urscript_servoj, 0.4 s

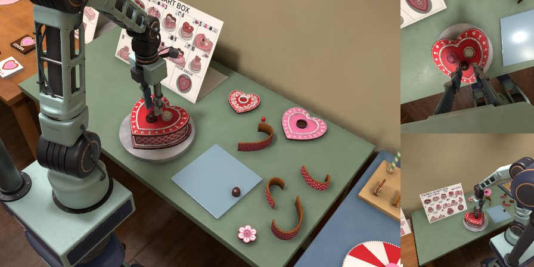R joints -20 12 -5 128 1 40 19, 375 100 152, 1 0 -100, -8 -100 0, 33. Torso joints 417. Base. Camera -253 -627 1074, 51 44 -74, 65 -76 -1
servoj([-0.3566, 0.2033, -0.0794, 2.2383, 0.0214, 0.6940, 0.3381])
rq_move(194)
set_torso([0.417])
set_base([0.000, 0.000, 0.0000])

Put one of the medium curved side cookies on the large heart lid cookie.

servoj([-0.2388, 0.1571, -0.2060, 2.2215, 0.0453, 0.7589, 0.4773])
rq_move(221)
